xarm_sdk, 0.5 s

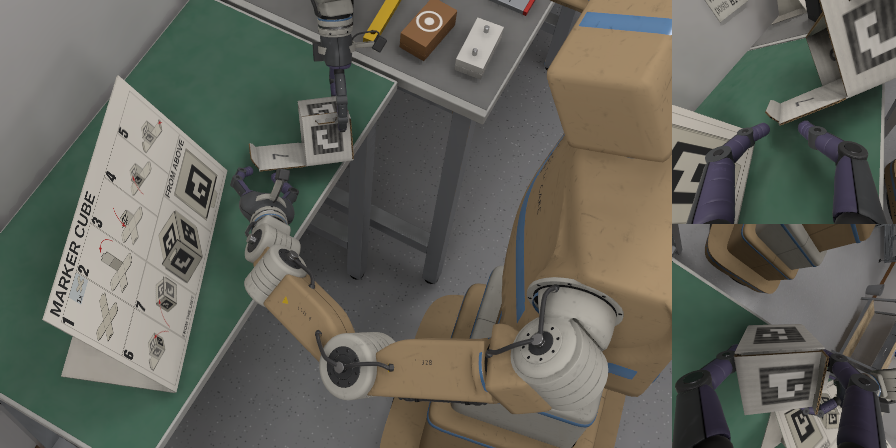R 469 -167 947, -25 56 -79, -36 70 61, 82, tips 0 -55 146, 0 43 146. L 562 -25 911, 41 -76 -50, -90 -26 -34, 33, tips 0 25 146, 0 -25 147. Base. Camera 148 745 2398, 16 -43 -89, -94 -34 0
right.set_servo_cartesian([468.8, -167.3, 947.5, 142.1, 1.3, -154.0])
right.set_gripper_position(551)
right.move_thumb(0.0, -55.1, 145.7)
right.move_index(0.0, 43.2, 146.1)
left.set_servo_cartesian([561.6, -24.7, 911.0, -145.8, -52.7, -102.2])
left.set_gripper_position(221)
left.move_thumb(0.0, 24.8, 146.3)
left.move_index(0.0, -24.5, 146.8)
base.move(0.0, 0.0, 0.0)

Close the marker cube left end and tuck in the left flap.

right.set_servo_cartesian([468.9, -167.6, 946.4, 142.0, 1.3, -154.1])
right.set_gripper_position(450)
right.move_thumb(0.0, -28.2, 144.7)
right.move_index(0.0, 3.2, 136.1)
left.set_servo_cartesian([571.2, -56.8, 914.8, -134.7, -44.9, -116.6])
left.set_gripper_position(222)
left.move_thumb(0.0, 24.9, 146.3)
left.move_index(0.0, -24.7, 146.7)
